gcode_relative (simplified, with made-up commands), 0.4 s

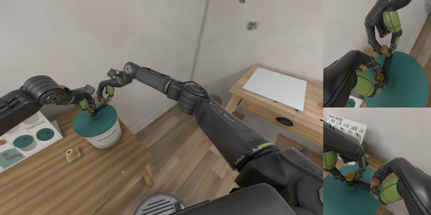R 591 156 233, -30 45 -84, 68 72 14, 15, tips 15 32 124, 23 63 125, 6 61 124, -10 43 56, -22 41 51. L 538 211 230, -1 0 -100, -100 5 1, 21, tips 16 -29 124, 24 -65 126, 6 -66 125, -10 -40 65, -21 -39 59. Base. Camera 104 -19 620, 68 -18 -72, -25 -97 0

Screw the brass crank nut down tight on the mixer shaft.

T1 G91 G1 X-0.1 Y0.3 Z0.0 A0.0 B0.0 C0.0 S0.0
T2 G91 G1 X0.6 Y2.4 Z0.4 A0.2 B-0.4 C-40.0 S5.6
T2 M100 (thumb) -0.9 -6.3 -1.7
T2 M100 (index) -0.4 4.2 -0.6
T2 M100 (middle) 0.0 3.4 -0.4
T2 M100 (ring) 0.0 0.0 -2.6
T2 M100 (little) 1.0 0.0 -1.4
